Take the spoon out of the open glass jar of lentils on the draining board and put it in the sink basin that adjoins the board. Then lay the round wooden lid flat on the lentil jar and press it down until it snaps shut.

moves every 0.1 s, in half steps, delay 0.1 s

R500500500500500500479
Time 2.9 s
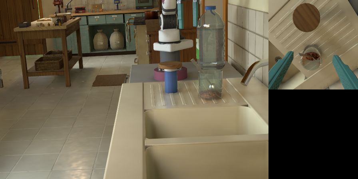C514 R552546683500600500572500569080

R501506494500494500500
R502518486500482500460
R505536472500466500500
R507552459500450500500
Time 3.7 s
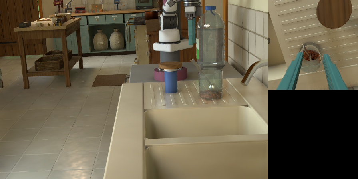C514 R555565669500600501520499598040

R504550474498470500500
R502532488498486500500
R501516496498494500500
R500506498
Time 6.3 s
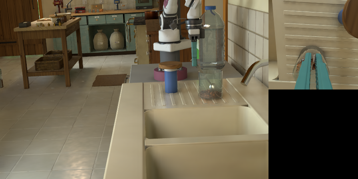C514 R555583665500600500506500600008

hold
R500494500
R498486500
R494476501
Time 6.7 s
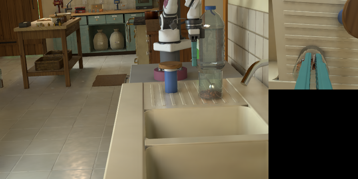C514 R555582665500600500506500600008

R492468501
R492464501
R492460501
R490456500
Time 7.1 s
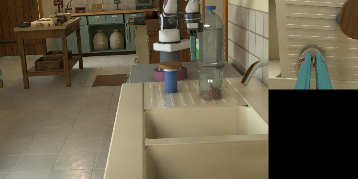C514 R554576665500600499506501600008

R490448500502500500500
R490434500
R492424499500500500500
R492432487496508497500
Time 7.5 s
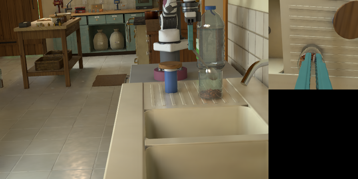C514 R551562665500600500506500600008

R491452472492518497500
R488490451489532494500
R487526431483542491500
R489556421480550486500
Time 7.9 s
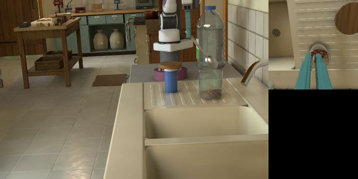C514 R549555658503600494523506597008

R490574417478552486500
R489588419478550486500
R490596425480546485500
R491600432482542485500
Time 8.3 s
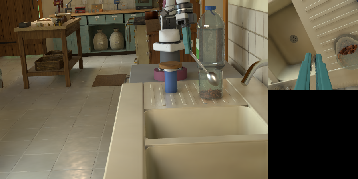C514 R547569642507598480554514583008

R491604436484538487500
R492608440488532488500
R491608444488528488500
R491610448489524490500
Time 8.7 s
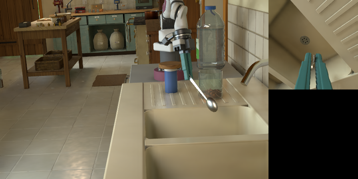C514 R545595627509594467578514561008

R492612450491522492500
R493608456493518493500
R494600461493512495500
R497582471494508497500
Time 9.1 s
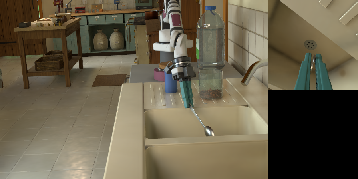C514 R543618617509592461587512548008

R499566480
R502554486498502500500
R502544490
R501530494
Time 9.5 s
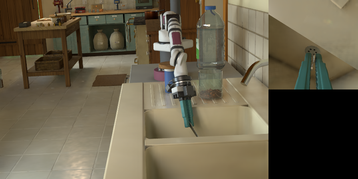C514 R543630613509591460588512546008

R501520496498500500500
hold
R502506502
hold
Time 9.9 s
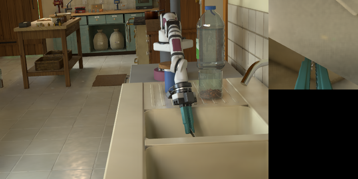C514 R543634612509590458588512545008

hold
R499502504502500500518
hold
R500502502
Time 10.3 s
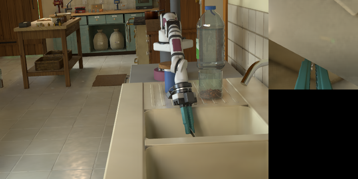C514 R543635612509590458589512545008

hold
hold
hold
hold
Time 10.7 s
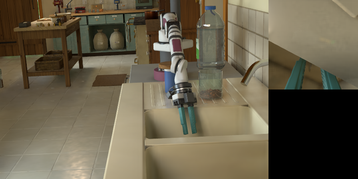C514 R543635612509591458588512545026

hold
R499482504
R499462506
R498436512
